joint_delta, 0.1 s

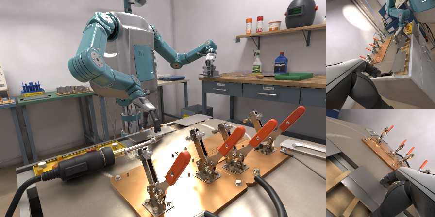R joints 42 55 -107 133 -11 -99 126, 270 -258 827, 8 -5 -100, 86 -50 10, 92, tips 15 -7 125, 21 100 126, 4 100 126. L joints 24 49 -7 102 93 -86 -55, 424 284 1007, 4 -17 -98, -24 96 -18, 96, tips 15 12 123, 21 -106 124, 4 -106 125. Torso joints 372. Base. Camera 670 -1003 1119, -40 88 -24, 92 40 -6

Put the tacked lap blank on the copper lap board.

R505508508501511502498504t500498500i500503499m500503500
